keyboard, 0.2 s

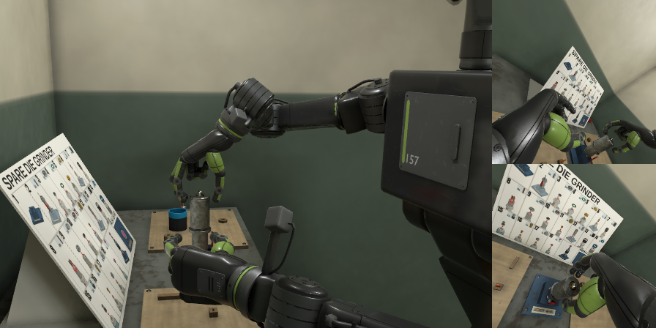R -88 256 904, 1 100 0, -100 1 9, 50, tips 15 14 124, 24 79 126, 6 79 125, -10 40 66, -22 39 60. L -68 253 656, -15 0 99, 99 0 15, 25, tips 15 -19 124, 15 -74 125, 7 -43 74, -10 -40 66, -21 -39 59. Base. Camera 415, 0 20 98, 100 -2 0

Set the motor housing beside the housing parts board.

R> x9 thumb 0 5 0 index 0 -5 0 middle 0 -4 0 L> x1
